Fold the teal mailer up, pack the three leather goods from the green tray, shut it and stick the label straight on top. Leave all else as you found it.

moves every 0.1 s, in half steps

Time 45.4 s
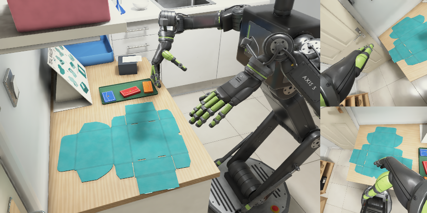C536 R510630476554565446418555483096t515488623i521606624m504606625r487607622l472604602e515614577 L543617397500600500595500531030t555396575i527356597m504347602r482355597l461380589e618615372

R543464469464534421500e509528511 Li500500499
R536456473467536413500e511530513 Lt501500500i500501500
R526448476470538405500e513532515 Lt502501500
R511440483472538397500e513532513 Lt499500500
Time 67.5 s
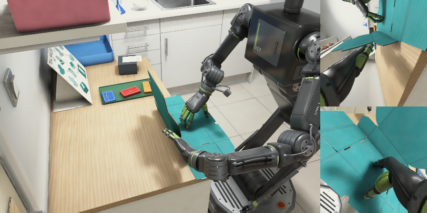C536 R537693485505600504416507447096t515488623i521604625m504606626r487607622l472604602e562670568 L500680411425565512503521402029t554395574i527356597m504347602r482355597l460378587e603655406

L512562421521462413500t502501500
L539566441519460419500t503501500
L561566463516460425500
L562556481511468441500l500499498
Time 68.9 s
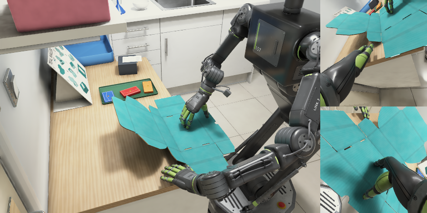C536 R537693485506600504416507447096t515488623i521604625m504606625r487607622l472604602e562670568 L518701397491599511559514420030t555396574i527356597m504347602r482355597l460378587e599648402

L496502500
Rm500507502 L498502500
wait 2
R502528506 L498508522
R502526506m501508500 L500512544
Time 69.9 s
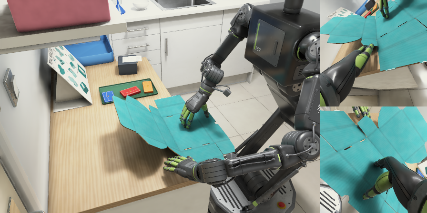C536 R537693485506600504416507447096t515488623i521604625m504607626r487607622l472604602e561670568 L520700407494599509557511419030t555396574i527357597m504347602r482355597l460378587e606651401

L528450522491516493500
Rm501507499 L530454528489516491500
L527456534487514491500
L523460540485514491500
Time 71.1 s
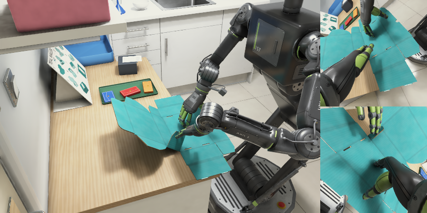C536 R536691485518598511417521448096t515488623i521604625m505604626r487607622l472604602e558668562 L535681428507599485543484411030t555396574i527357597m505347602r482355597l460378587e608648397

R490510497525500458500e447464460 L618516530525486512500m500499500e651508464
R492510499525500458500m500511499e447458464 L610532535527484514500m499500500e657490471
R494510502523500462500m500513499e454458468 L597542538527484516500
R496510504521500464500m500514499e460460473 L587550539525486516500
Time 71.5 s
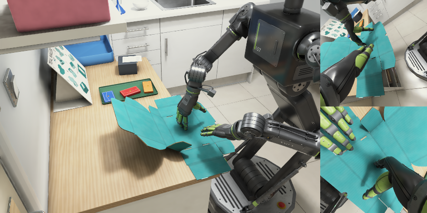C536 R534689483536590524423543452096t515488623i521604625m504601626r487607622l472604602e546659554 L556685435497600502552503415030t555396574i527357597m504347602r482355597l460378587e642647391

R496510504521500466500m500516498e466464475 L583554537525486514500
R498510506519500469500i500502499m500516498e474470476 L583556537525486514500
R500512506516500473500m500517497e482474480 L583556537525484516500
R502514506512500479500m500517497e487482485 L579554538523482514500
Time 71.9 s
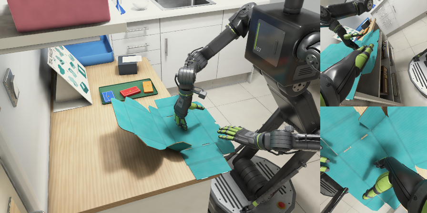C536 R532687482550580532432560457096t515488623i521605624m504603626r487607622l472604602e539651549 L575697444484597519559525423030t555396574i527357597m504347602r482355597l460378587e667641396

Rm500518497 L577554544519480510500
R507518511507500491500 L566550551516476505500
Rm500519496 L549542558510470499500
Rm500520496 L536534557509472493500
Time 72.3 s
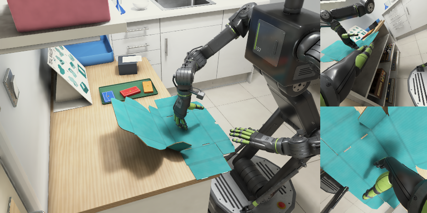C536 R532686482553578534434563459096t515488623i521603625m504603626r487607622l472604602e538650549 L590709454473592529569539439030t555396574i527357597m504347602r482355597l460378587e685643411

Rm500520496 L528526550507476493500
R505518508i500503499m500520496 L517518534504484496500
Rm499521495 L507506515502494498500
hold
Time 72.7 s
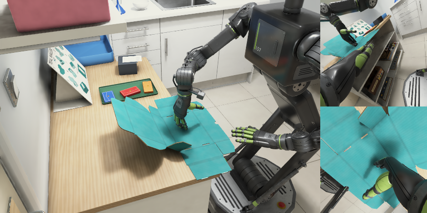C536 R532686482553577534434563459096t515488623i521604625m505604626r487607622l472604602e538650548 L596714463472592528579539453030t555396574i527357597m504347602r482355597l460378587e690644418

Rm499521495
Rm499522495 L496500502
Ri501503499
Rm499523495
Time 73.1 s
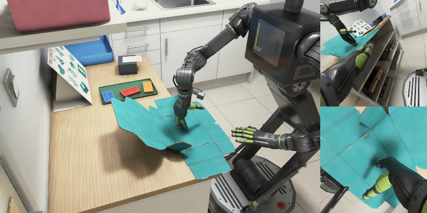C536 R532686482553577534434563459096t515488623i521604625m504604625r487607622l472604602e538650548 L596714463472592528579539452030t555396574i527357597m504347602r482355597l460378587e689644418

Ri501503499
Ri501503499m499523494 L497504508500496498500
Ri501503499m499523494 L494512522502490496500
L489518533504486496500
Ri501503499m499524494 L485522541504484494500
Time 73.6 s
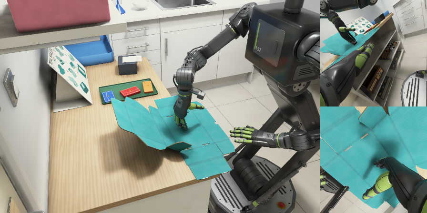C536 R532686482553577534434563459096t515488623i521605624m504605625r487607622l472604602e538650548 L595716467472592528582538458030t555396574i527357597m504347602r482355597l460378587e690647423

Ri501503499 L473518536502486494500
L458508529
Ri501503499 L448500520
L446498518
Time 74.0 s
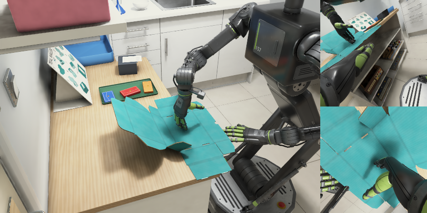C536 R532686482553577534434563459096t515488623i521606624m504605625r487607622l472604602e538650548 L587719474472592528586537464030t555396574i527357597m504347602r482355597l460378587e688656439

Rm498524493 L451500516
L457500515
L471490512502500498500
L489472509504502496500r500500501
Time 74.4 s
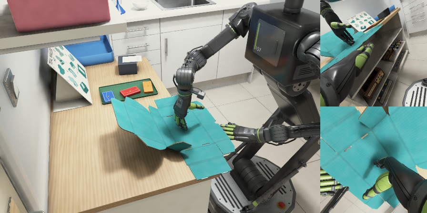C536 R532686482553577534434563459096t515488623i521606624m504605625r487607622l472604602e538650548 L579719477473592528586537464030t555396574i527357597m504347602r482355597l460378587e683663446

Rm498525493 L498458504503504492500e503500514
Ri500503499 L500450498503508490500e497504510
L496448494499512488500r500499499e486510495
L489448485491516487500m501498498r500498497e470518477
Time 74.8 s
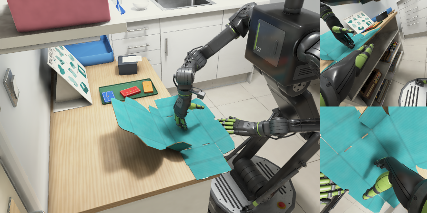C536 R532686482553577534434563459096t515488623i521606624m504606625r487607622l472604602e538650548 L580709477482593531586530459029t555396574i527357597m504348604r482356599l460378587e681664447

L486450479485522487500e455524460
L484456475479528488500m501498497r501499498l500498497e438528447
L482458472473532488500m500499499r500497497l500498497
L480456472471532488500l500497496
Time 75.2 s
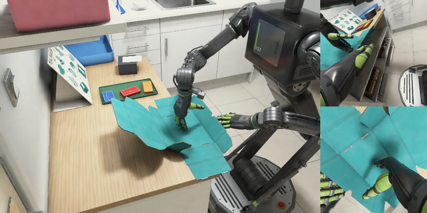C536 R532686482553577534435563459096t515488623i521606624m504605625r487607622l472604602e538650548 L578700472497598518579514440030t555396574i527357597m505346601r483357600l461381590e669670437

L476456476471528488500m500500501l500496494
Rm499525492 L474456480471524488500l499495492
Ri501502499 L471454484471522488500m500501501r500498497l497494491
L469454485471520488500l496494491
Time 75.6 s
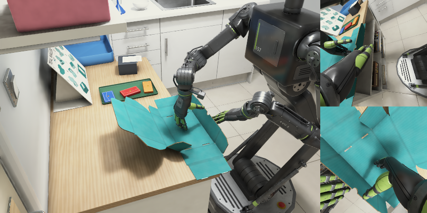C536 R532686482553577534434563459096t515488623i521606624m504606625r487607622l472604602e538650548 L575692467508600499568494427030t555396574i527357597m505346602r482355598l463381590e646674427

L465456487473518486500l496495491e374492468
L459462489475514486500r500499498l495495491e379478462
R503522508502500496500 L459468487479512488500l495496492e392470465
R507524511498500504500i501501500e496502526 L461474489483510491500r500499498l495497494e410468471
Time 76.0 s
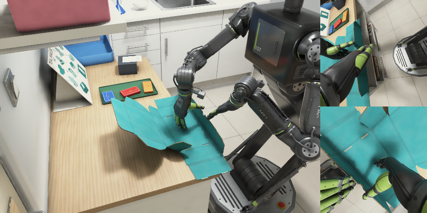C536 R532686482552578533434562458096t515488623i521607624m504605625r487607622l472604602e538650549 L567682463518595476555470422030t555396574i527357597m505347602r485357600l459376582e620670420

R511528515493500513500i501501500e497502542 L471484492489508493500l500501502e439474479
R515532517488500521500 L482492495494502498500l502503506e473486490
R517532517488500521500 Lr495496494l502502504
R515530515491500517500i500500499 Lr494496494l501501502
